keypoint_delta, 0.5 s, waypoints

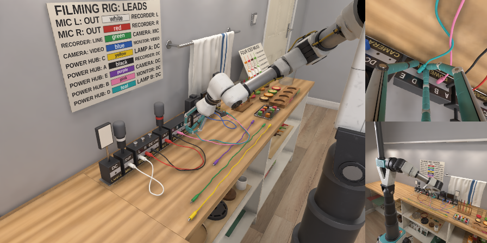R 31 561 996, -41 86 32, -63 -1 -78, 14, tips 0 -27 199, 6 3 199, -6 3 200. Base. Camera 600, 0 46 89, 100 0 0

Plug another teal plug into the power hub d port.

R490497491512501505511500518t500500500i499500500m501500500 B500500500
